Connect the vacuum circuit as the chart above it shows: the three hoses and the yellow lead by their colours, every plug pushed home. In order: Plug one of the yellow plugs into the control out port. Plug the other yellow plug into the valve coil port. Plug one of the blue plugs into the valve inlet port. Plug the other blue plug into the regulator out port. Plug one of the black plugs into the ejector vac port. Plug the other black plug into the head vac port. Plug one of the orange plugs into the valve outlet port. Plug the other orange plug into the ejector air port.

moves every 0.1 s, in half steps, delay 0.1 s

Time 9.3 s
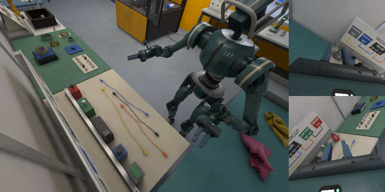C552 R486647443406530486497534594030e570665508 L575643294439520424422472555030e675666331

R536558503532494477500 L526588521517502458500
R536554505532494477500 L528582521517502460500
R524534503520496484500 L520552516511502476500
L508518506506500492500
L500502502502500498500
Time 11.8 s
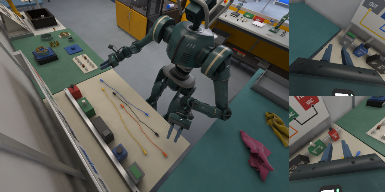C552 R437659429417549473476511596030e498663510 L552662304464548420407489536030e642664354

B505493504
hold
hold
hold
hold
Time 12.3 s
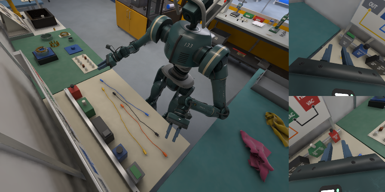C552 R435659428417549473475511596030e492663510 L550662304465548420407489535030e639664356

hold
R500512510502504498500 L492508500500494500500
R500526522504508498500 L486520500500488498500
R497548538508512496500 L474536499502480498500
R497564554510516494500 L464550499504472498500
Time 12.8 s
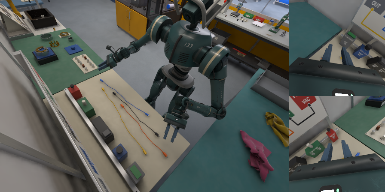C552 R435663431417551477479509597030e494663511 L548665304470549418405490529030e635666356

R497572560512520492500 L456556501502468496500
R499568556512520492500 L454558501502466496500
R499554544510516494500 L454560501502466496500
R501536530506510498500e518506508 L456560503504466496500
R500518514 L456560503504466496500
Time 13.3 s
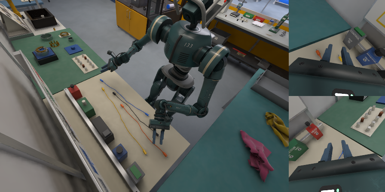C552 R434680445418557495495500600030e499663517 L536681304498552414400493498030e611673363

R500504504 L454560503502466496500
L460558501502466496500
L468556497504466496500
L478552492504468496500
L484548492502472496500
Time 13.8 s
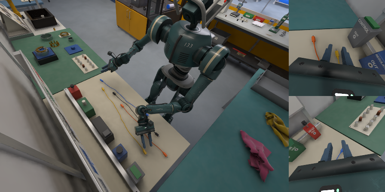C552 R434681446418557496496500600030e501664518 L526697304528554420406498466030e585671368

L490536494502478498500
L496524496502486500500
L500512498502492500500
hold
hold
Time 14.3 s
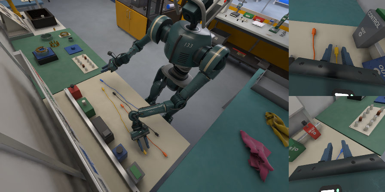C552 R434681446418557496495500600030e501664518 L524704304540554426412500452030e572664369

L496508500500488500500
L492514500500474500500
L492518500500478500500
L502524494500490500500
L506524490
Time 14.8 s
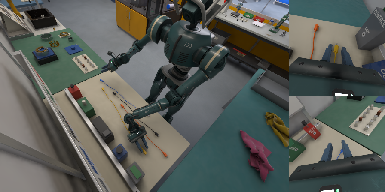C552 R434681446418557496495500600030e501664518 L523708304550554433420500441030e562655369

L504518488
L502514492
L502508496
L500504498
L500502498
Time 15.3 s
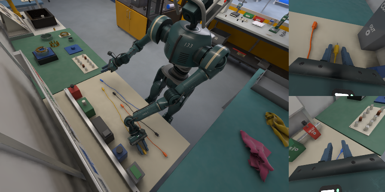C552 R434681446418557496495500600030e501664518 L524712302550555433420500440030e558650368

hold
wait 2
L502502500
L502504498
L502504496
L500504496
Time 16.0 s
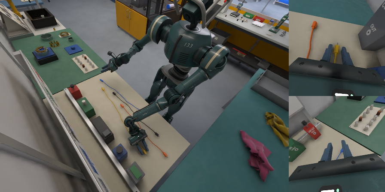C552 R434681446418557496495500600030e501664518 L524712302550555433420500440030e557649368

L502506498
L500500500
hold
hold
hold
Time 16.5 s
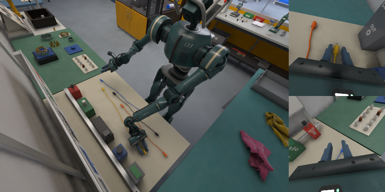C552 R434681446418557496495500600030e501664518 L524712301550555433420500440030e557648367

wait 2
L500500502
L498500504500500500470
hold
L498500502
hold
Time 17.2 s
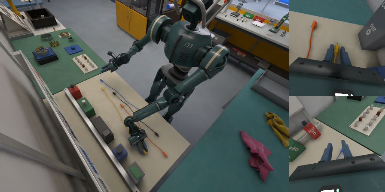C552 R434681446418557496495500600030e501664518 L524712302550555433420500440018e557649368

hold
hold
L500498500
L500488498500504500500
L500478496500510500500
L502466494500518500500
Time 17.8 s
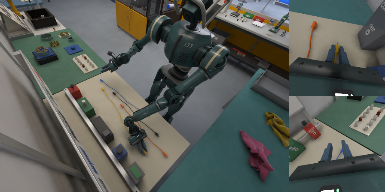C552 R434681446418557496495500600030e501664518 L523711302549555432419500441015e559652368

L504454490500526500500
L506458486500532500500
L506472484500536498500
L504486482500536498500
L504494482500536500500
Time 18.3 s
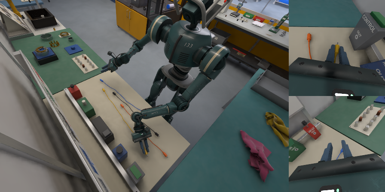C552 R434681446418557496495500600030e501664518 L525701298531555422407500463015e578666366

L504498482500538500500
L504498484500538500500
L504498484500538500500
L504498484502536500500
L504500484502536500500
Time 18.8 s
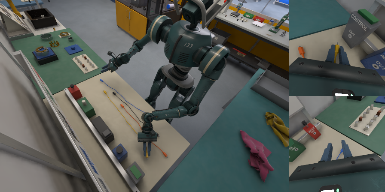C552 R434681446418557496495500600030e501664518 L526700293502555416400500497015e596671362

L504498484500536500500
L506498486500538500500
L506498488502538500500
L506500486502538500500
L506500486500536500500
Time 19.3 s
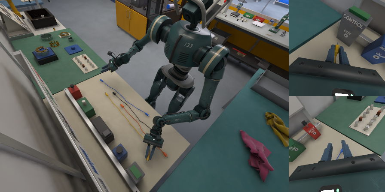C552 R434681446418557496495500600030e501664518 L527699289474555421405500532015e613670356

L504500488500536500500
L500500488502538500500
L494504484502536500500
L486510482500534500500
L482512484500528500500
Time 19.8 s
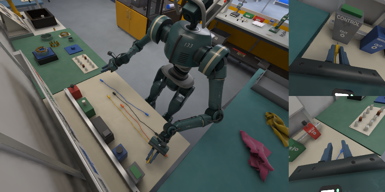C552 R434681446418557496495500600030e501664518 L527699285448555435421500562015e625662347

L484510488502520500500
L492504492502512500500
hold
L500500500
hold
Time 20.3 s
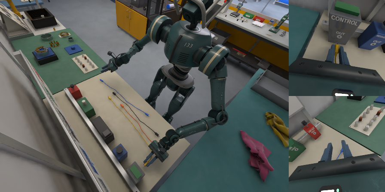C552 R434681446418557496495500600030e501664518 L524701282438555444433500574015e626657342

hold
L498500500
L492496496498500498500
L486490492
L486492492
L490498492
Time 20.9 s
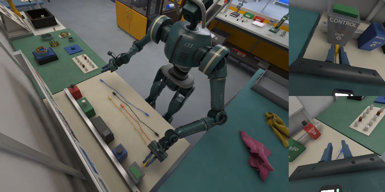C552 R434681446418557496495500600030e501664518 L522700282439555444433501574015e624657341

L492500492
L490500492
L492500492
L494500494
L496500496
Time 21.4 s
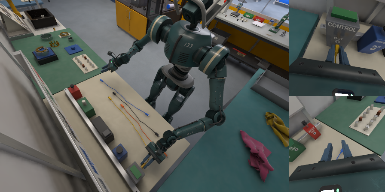C552 R434681446418557496495500600030e501664518 L519699280439555444433501574015e621656341

L496500496
hold
hold
L494500496
L490500492
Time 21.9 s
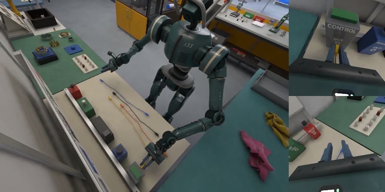C552 R434681446418557496495500600030e501664518 L519700279439556444433501574015e620656340

L488498490
L486500488
L486500488
L484500486
L484498486
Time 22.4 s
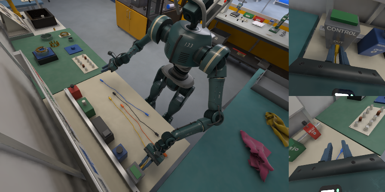C552 R434681446418557496495500600030e501664518 L517700278439556444432501574015e617655340

L490498490e488504502
L496498496
L500498500
hold
hold
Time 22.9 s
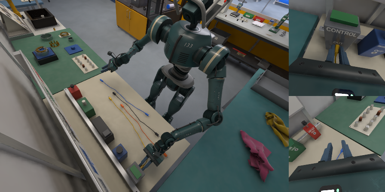C552 R434681446418557496495500600030e501664518 L516700277439556444432501574015e617656340

hold
L500498502500500500516
hold
hold
hold
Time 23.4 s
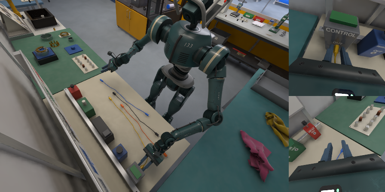C552 R434681446418557496495500600030e501664518 L516699277439556444432501574028e617656340

hold
hold
L500500500
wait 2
R498502498500506500500 L504488502
R496506494500512500500 L510474508
R494512488500522500500 L522456518500496500500
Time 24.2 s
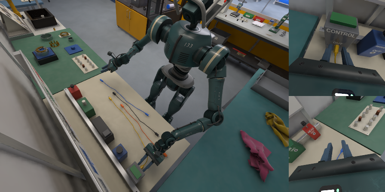C552 R434681446418557499498500600030e501664517 L517697278439556444432501574031e618656340

R494516486500530500500 L533446527500492500500
R494516484500534502500 L545452533500484500500
R494518482500536502500 L555466539502476500500
R494518480500538500500 L561478545500470500500e539520529
R494518480500538500500 L565484547500466500500e533526535
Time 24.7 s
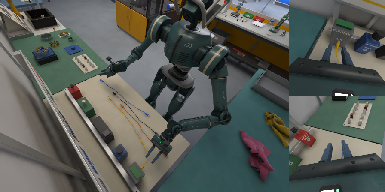C552 R432686441420556523528500596030e500671499 L528686286448556436423500564031e629655341

R494518480500536500500 L567486549500464500500
R496518480500536500500 L567486547500464500500
R496518482500536500500 L567488549500464500500
R496518482500536502500 L567488549502464500500
R498518480500538502500e508492414 L565488547502464500500
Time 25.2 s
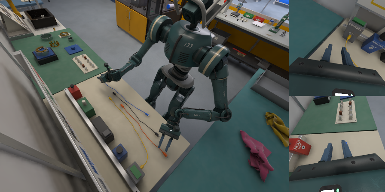C552 R430690436433556549559500581030e499673477 L547683300470557423407500536031e637660349

R498518480500538500500e518488406 L561490543500466500500
R498518480500534500500e512480412 L547494533500474500500
R498518480500530500500e498472426 L531496523500484500500
R500514484500524500500 L514498512500492498500
R500508490500516500500
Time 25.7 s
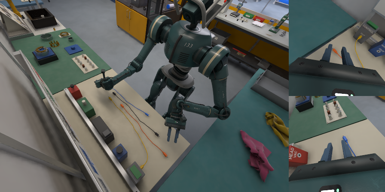C552 R430695431452554569582500558030e501668455 L559680309488557419401499514031e639663355

hold
hold
R500500500
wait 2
B500503500
B500508500
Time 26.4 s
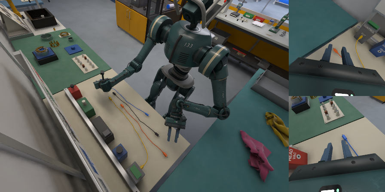C552 R430696430455554571584500554030e499665450 L559680309489557419401500514031e639664355

B500514500
B500520500
B500525500
B500529500
B500532500
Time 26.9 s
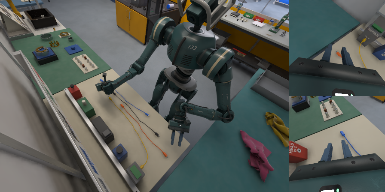C552 R435696424455554571584500554030e505665444 L565680303489557419401500513031e644664349

B500534500
B500535500
B501535500
B501535500
B500533500
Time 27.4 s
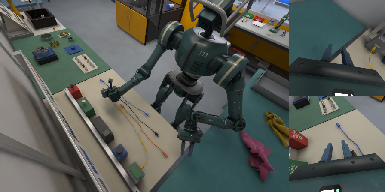C552 R448696410455554571584500554030e517665431 L577680289489557419401500514031e657664335

B500530499
B500526499
B500522500
L500500500 B500517500
B500511500
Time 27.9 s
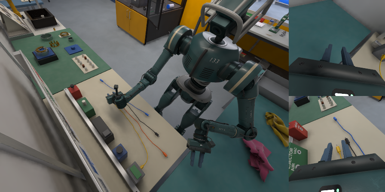C552 R458696398455554571584500554030e528665419 L587681277489557419401500514031e667664323

B500505500
hold
hold
hold
hold
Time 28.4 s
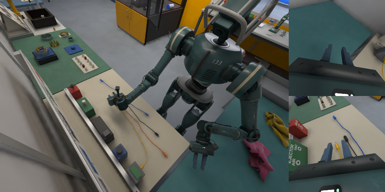C552 R460696396455554571584500554030e530665417 L589680275489557419401500514031e669664321

R492524506500490500500
R484546514500478500500
R482556518500474500500
R482552514500476500500
R486544510500486500500
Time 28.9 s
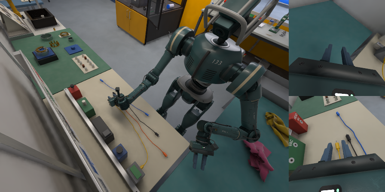C552 R457704399446554565577500564030e532669423 L589680275489557419401500514031e669664321

R488532508
R490522506500498500500
R492516504
R496512504
R496508502
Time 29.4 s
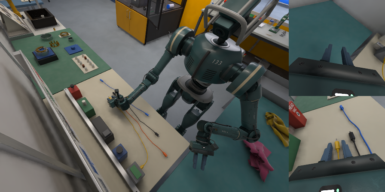C552 R454712401442554561572500569030e532670425 L589680275489557419401500514031e669664321

hold
R498506502500500500497
hold
hold
hold
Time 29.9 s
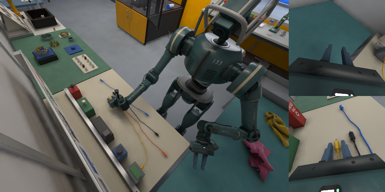C552 R454712401442554561573499569028e531670425 L590680275489557419401500514031e669664321

hold
R498504500
R498502500498500500472
hold
hold
R500500498
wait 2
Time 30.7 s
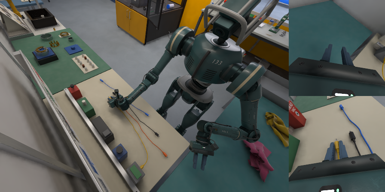C552 R454712401442554561573500569015e531670425 L589680275489557419401500514031e669664321

hold
R506494504
R516486506
R530478511500498500500
R544474517
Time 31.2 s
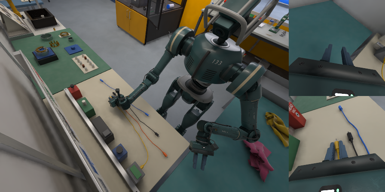C552 R457710402442555561572500569015e533671427 L589680275489557419401500514031e669664321

R563476525502496500500
R577478528502494500500
R589484526502492502500e571532550
R592490518502488502500e597528534
R592496498502484500500e604520520
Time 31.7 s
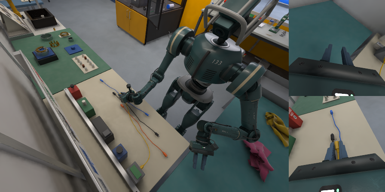C552 R476705408438555557568500574015e546679440 L589680275489557419401500514031e669664321

R588498478502480500500e586512516
R579500454502474500500e548506521
R575500436500468500500e518502522
R570500422500464500500e490500516
R566502417500462500500e478500504
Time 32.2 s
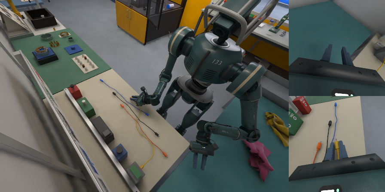C552 R499704398426555540548500588015e564682445 L589680275489557419401500514031e669664321

R552500415500462500500e476498493
R536500417500462500500e482498486
R512498420500462500500
R492496422500462498500
R470492427500462498500
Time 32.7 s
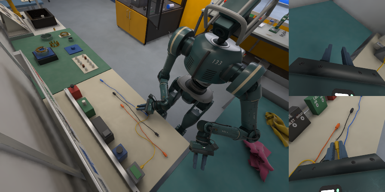C552 R509703375417554512514500599015e559682444 L589680275489557419401500514031e669664321

R456490429500462500500
R446492431500462500500
R444492431500460500500
R443490433500460500500
R445490433500462498500
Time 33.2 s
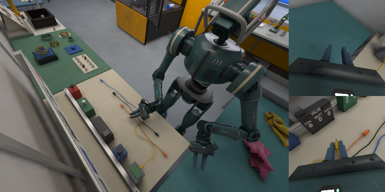C552 R496701356418555482478499598015e547679441 L589680275489557419401500514031e669664321

R447490433500462498500
R447492437498462500500
R451496443498462500500
R457500449500464500500
R467502459500470500500
